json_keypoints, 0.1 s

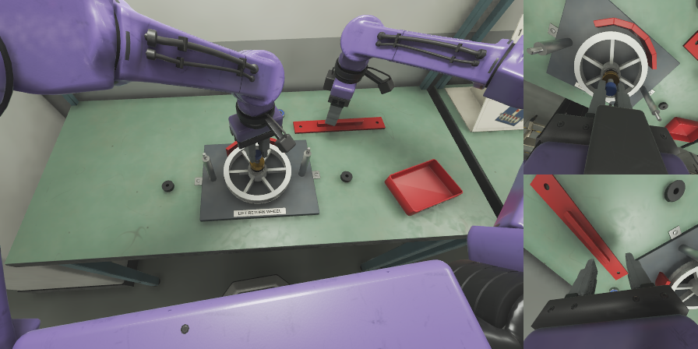R 551 -280 93, 1 0 -100, -86 50 -1, 52. L 430 -50 126, 0 0 -100, 29 -96 0, 20. Base. Head -9 61. Camera 113 -11 597, 48 -8 -87, -16 -99 0
{"right": {"points": [549.9, -280.4, 212.6, 582.1, -298.4, 92.9, 519.7, -262.1, 92.4]}, "left": {"points": [430.2, -49.8, 245.7, 436.2, -69.4, 125.7, 424.4, -30.7, 125.7]}, "base": [0.0, 0.0, 0.000], "head": [-0.158, 1.065]}

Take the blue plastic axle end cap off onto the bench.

{"right": {"points": [521.3, -223.4, 232.6, 538.6, -257.0, 112.5, 504.1, -189.7, 112.6]}, "left": {"points": [437.1, -33.2, 275.4, 439.8, -42.9, 155.4, 433.9, -23.8, 155.4]}}
